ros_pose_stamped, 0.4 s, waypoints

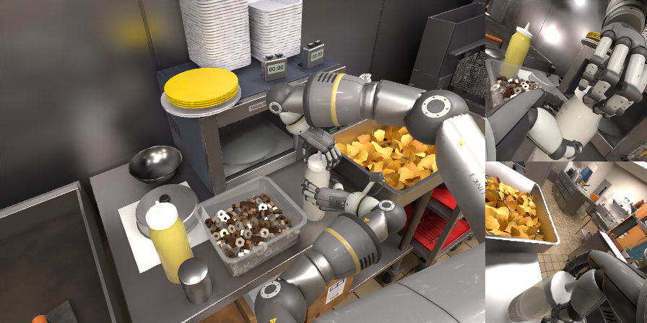R 637 -245 213, 0 -1 -100, -75 -66 0, 48, tips 7 8 104, 19 68 105, 5 71 105, -10 65 103, -24 65 92. L 623 -242 150, 87 -40 -29, -42 -91 0, 57, tips 11 -10 104, 18 -79 107, 5 -78 106, -11 -75 102, -23 -77 91. Camera 179 210 741, 69 -35 -64, -50 -86 -7
right_pose: {position: {x: 0.6370, y: -0.2453, z: 0.2128}, orientation: {x: 0.910, y: -0.414, z: 0.003, w: 0.003}}
right_gripper: {position: 0.0484}
right_thumb: {thumb_x: 0.0074, thumb_y: 0.0083, thumb_z: 0.1042}
right_index: {index_x: 0.0195, index_y: 0.0680, index_z: 0.1053}
right_middle: {middle_x: 0.0052, middle_y: 0.0706, middle_z: 0.1050}
right_ring: {ring_x: -0.0098, ring_y: 0.0652, ring_z: 0.1026}
right_little: {little_x: -0.0235, little_y: 0.0646, little_z: 0.0921}
left_pose: {position: {x: 0.6227, y: -0.2421, z: 0.1504}, orientation: {x: 0.784, y: -0.174, z: 0.581, w: 0.129}}
left_gripper: {position: 0.0567}
left_thumb: {thumb_x: 0.0114, thumb_y: -0.0096, thumb_z: 0.1041}
left_index: {index_x: 0.0177, index_y: -0.0794, index_z: 0.1067}
left_middle: {middle_x: 0.0046, middle_y: -0.0784, middle_z: 0.1055}
left_ring: {ring_x: -0.0111, ring_y: -0.0752, ring_z: 0.1023}
left_little: {little_x: -0.0231, little_y: -0.0766, little_z: 0.0912}

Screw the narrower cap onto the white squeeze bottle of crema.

right_pose: {position: {x: 0.6369, y: -0.2436, z: 0.2126}, orientation: {x: 0.884, y: -0.468, z: 0.003, w: -0.001}}
right_gripper: {position: 0.0338}
right_thumb: {thumb_x: 0.0254, thumb_y: 0.0467, thumb_z: 0.0927}
right_index: {index_x: 0.0164, index_y: 0.0477, index_z: 0.1010}
right_middle: {middle_x: 0.0033, middle_y: 0.0580, middle_z: 0.1030}
right_ring: {ring_x: -0.0090, ring_y: 0.0599, ring_z: 0.1012}
right_little: {little_x: -0.0235, little_y: 0.0645, little_z: 0.0921}
left_pose: {position: {x: 0.6251, y: -0.2424, z: 0.1494}, orientation: {x: 0.786, y: -0.167, z: 0.582, w: 0.123}}
left_gripper: {position: 0.0073}
left_thumb: {thumb_x: 0.0174, thumb_y: -0.0433, thumb_z: 0.0952}
left_index: {index_x: 0.0167, index_y: -0.0643, index_z: 0.1077}
left_middle: {middle_x: 0.0049, middle_y: -0.0621, middle_z: 0.1039}
left_ring: {ring_x: -0.0101, ring_y: -0.0673, ring_z: 0.1023}
left_little: {little_x: -0.0231, little_y: -0.0775, little_z: 0.0911}
